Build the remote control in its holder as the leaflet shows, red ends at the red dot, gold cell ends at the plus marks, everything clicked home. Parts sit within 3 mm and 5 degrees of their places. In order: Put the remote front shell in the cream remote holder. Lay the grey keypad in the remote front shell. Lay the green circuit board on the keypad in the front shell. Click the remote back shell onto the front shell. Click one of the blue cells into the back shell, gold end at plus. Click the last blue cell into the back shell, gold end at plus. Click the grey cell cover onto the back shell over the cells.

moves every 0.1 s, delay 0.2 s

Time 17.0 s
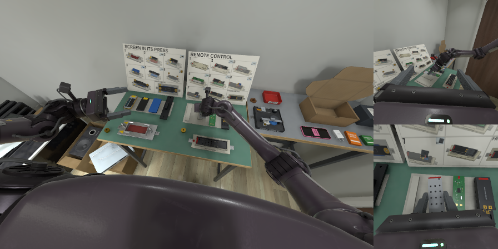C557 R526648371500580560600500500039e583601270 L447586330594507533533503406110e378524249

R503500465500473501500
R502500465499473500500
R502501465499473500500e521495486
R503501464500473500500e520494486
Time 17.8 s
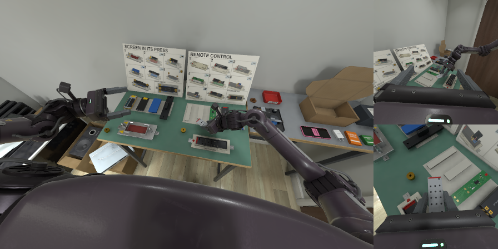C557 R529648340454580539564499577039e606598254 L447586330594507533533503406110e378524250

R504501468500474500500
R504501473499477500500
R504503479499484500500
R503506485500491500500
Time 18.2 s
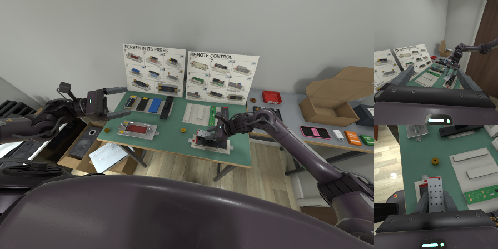C557 R530649327444580520533500594039e611594252 L447586330594507533533503406110e378525250

R502511491
R501514495500499500500
R501509497
hold
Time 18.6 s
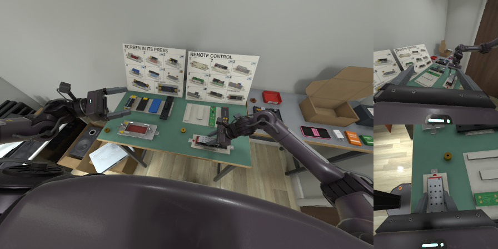C557 R531653320441580510517500598039e612592252 L447586330594507533533503406110e378524250

R501500499
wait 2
R501501500
R501504500
R501504500501500501500
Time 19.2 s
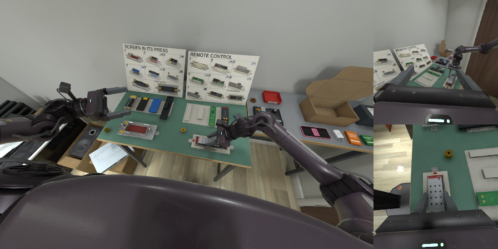C557 R531654320441580510517500598039e612593251 L447586330594507533533503406110e378524250

R501504499
hold
hold
hold
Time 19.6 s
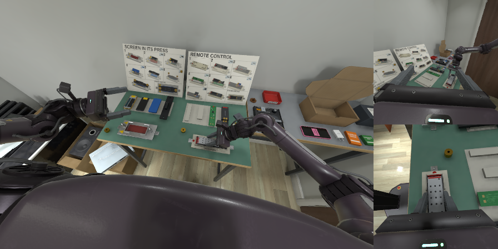C557 R531656320441580511517500598039e612594251 L447586330594507533533503406110e378524250

hold
R501500499500500500512
hold
hold
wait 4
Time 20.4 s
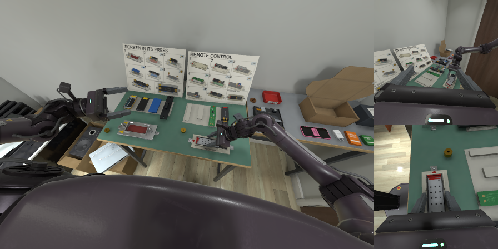C557 R532657320441580511517500598051e612594251 L447586331594507533533503406110e378525250

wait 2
R500489499
R501480501500501500509
R503477508500506500500
R504479513500512500500
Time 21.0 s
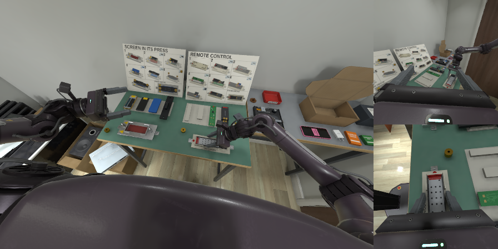C557 R531655320441580510517500598051e612593251 L447586330594507533533503406110e378524250

R504486516500518500500
R505493516500523500500
R505497518500526500500
R506497521500526500500e494510496
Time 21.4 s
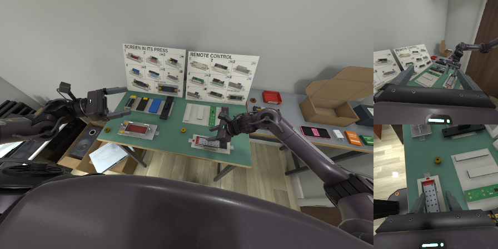C557 R532646326444580521534500594058e614592251 L447586330594507533533503406110e378524250

R506497521500525500500
R507497521500525500500
R507498521500526500500
R508498521500526499500
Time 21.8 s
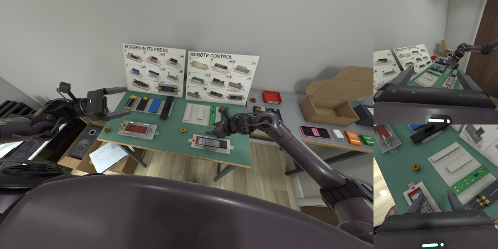C557 R535645335456580540568500574060e612595249 L447586331594507533533503406110e378524250

R508498520500525499500
R508497520500525500500
R508497519500526500500
R508498518500526500500e478510512
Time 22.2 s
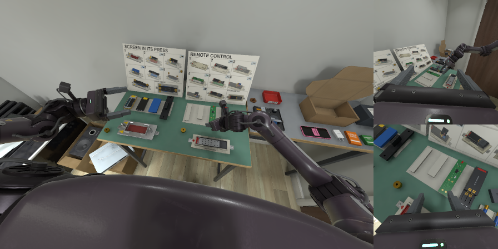C557 R538645345475581553591500542060e607598251 L447586331594507533533503406110e378524250

R508498517501525499500e477510512
R507499514500524499500
R506501514500519500500
R506504514500513500500
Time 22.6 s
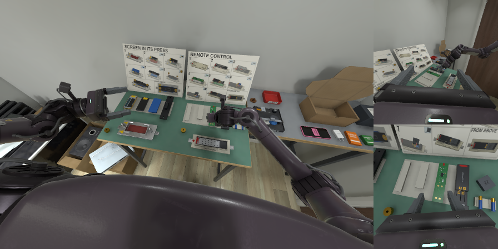C557 R541644354498581559600500503060e598603256 L447586330594507533533503406110e378524250

R506509513
R503511511501501500500
R503507506
hold
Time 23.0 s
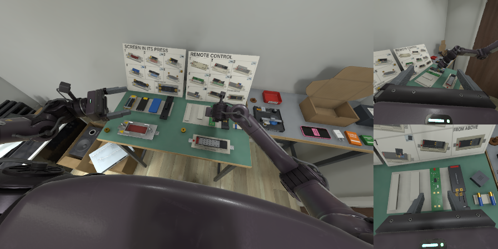C557 R543646360510581557598500483060e593603261 L447586330594507533533503406110e378524249

hold
hold
hold
hold
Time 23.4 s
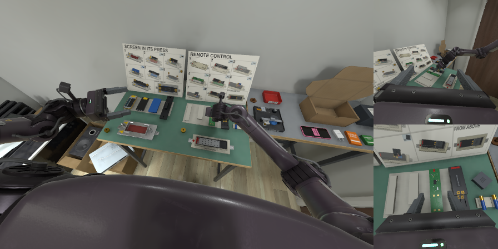C557 R544648362510581558598500483060e593602262 L447585330594507533533503406110e378524249

R501505503500500500494
R501511507
R501515510
R502517511
